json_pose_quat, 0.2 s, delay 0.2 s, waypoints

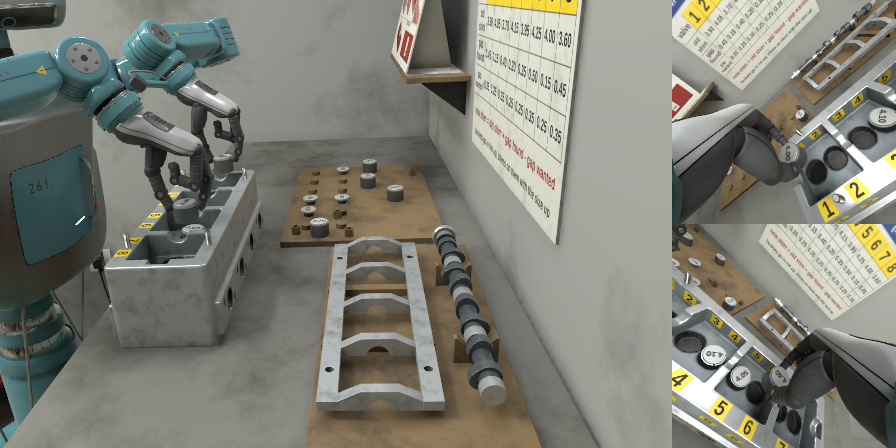R 554 -193 154, 2 0 -100, 97 23 2, 17, tips 15 25 124, 15 70 125, 6 44 63. L 506 37 158, 2 -1 -100, -97 -24 -2, 18, tips 15 -25 124, 15 -69 125, 7 -45 63. Base. Camera 982 -894 430, -26 89 -38, 96 26 -4
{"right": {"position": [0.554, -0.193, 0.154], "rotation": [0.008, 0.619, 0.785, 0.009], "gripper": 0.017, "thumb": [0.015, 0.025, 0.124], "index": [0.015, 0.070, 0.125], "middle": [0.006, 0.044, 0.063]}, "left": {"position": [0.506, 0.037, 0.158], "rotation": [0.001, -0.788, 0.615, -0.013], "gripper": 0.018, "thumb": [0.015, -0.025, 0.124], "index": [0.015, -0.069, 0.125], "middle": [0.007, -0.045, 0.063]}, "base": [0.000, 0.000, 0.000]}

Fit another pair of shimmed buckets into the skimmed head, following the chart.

{"right": {"position": [0.549, -0.195, 0.121], "rotation": [0.006, 0.617, 0.787, 0.003], "gripper": 0.002, "thumb": [0.016, 0.035, 0.121], "index": [0.017, 0.060, 0.122], "middle": [0.006, 0.045, 0.062]}, "left": {"position": [0.492, 0.031, 0.122], "rotation": [-0.001, -0.793, 0.609, -0.011], "gripper": 0.002, "thumb": [0.016, -0.035, 0.121], "index": [0.016, -0.058, 0.123]}}
